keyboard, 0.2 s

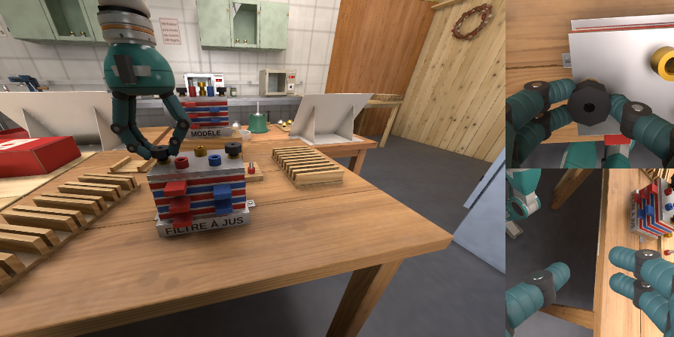R 285 -28 -29, -69 68 25, -28 -57 77, 30, tips 0 -24 145, 12 23 147, -12 23 146. L -163 101 281, 1 100 0, 100 -1 10, 23, tips 0 21 145, 12 -18 146, -12 -19 146. Base. Head 28 27. Camera 252, 0 45 89, 100 0 0

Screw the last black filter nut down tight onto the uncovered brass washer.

L> e24 x15 index 0 -1 1 middle 0 -1 1
